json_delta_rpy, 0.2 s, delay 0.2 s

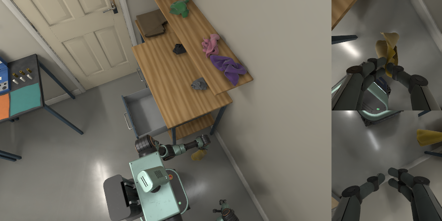R 413 -240 657, 13 23 -97, 32 91 26, 5, tips 0 -12 145, 12 11 146, -12 10 146. L 497 214 471, 0 0 -100, 75 -67 0, 0, tips 0 8 146, 12 -8 147, -12 -9 147. Base. Camera 138 -121 2148, 10 43 -90, 93 -36 -6

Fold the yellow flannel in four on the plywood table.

{"right": {"position": {"x": -0.2, "y": -0.4, "z": 4.9}}, "left": {"position": {"x": 0.6, "y": -0.2, "z": 5.8}}}
